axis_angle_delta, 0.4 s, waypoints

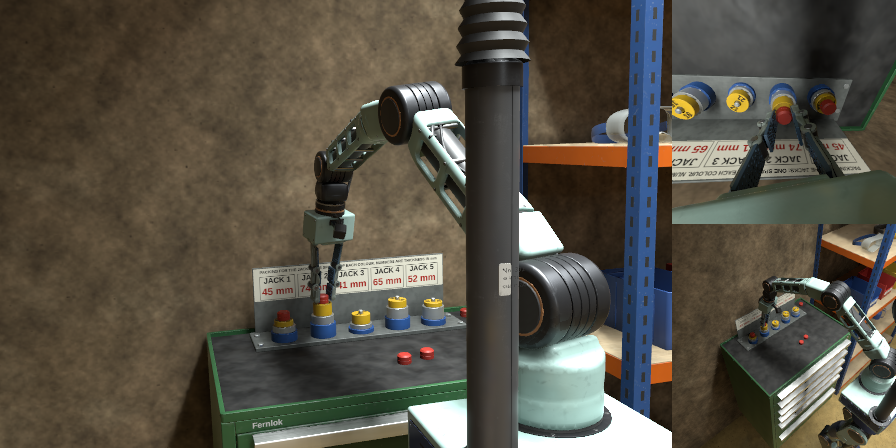R 677 147 112, 19 7 -98, -31 95 1, 26. Base. Camera -647 432 440, 96 -23 -13, -24 -97 -3

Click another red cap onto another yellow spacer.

position: 0.1 0.1 0.2; gripper: 4.0
base: 0.0 0.0 0.0
